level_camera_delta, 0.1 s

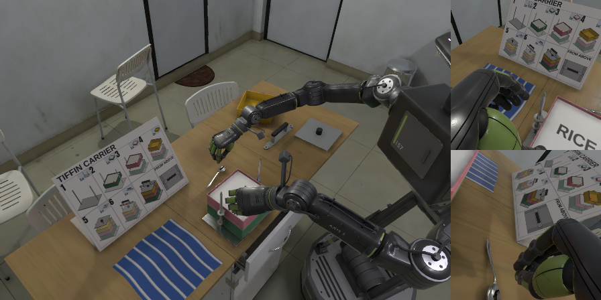R -12 983 963, -26 95 -15, -80 -31 -51, 0, tips 15 42 124, 22 51 126, 4 50 125, -13 51 122, -27 53 109. L 73 783 623, -4 79 61, 99 -3 11, 65, tips 15 -7 124, 21 -87 125, 4 -87 125, -12 -87 122, -28 -89 109. Base. Camera 1058, 1 69 72, 100 -1 0

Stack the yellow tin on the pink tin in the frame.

R500501505500501500500t500502499i499498499m500500500r500501500l500500500 L500500500500500500501t499500500i499500500m500501500r500500500l500500500 B500500500
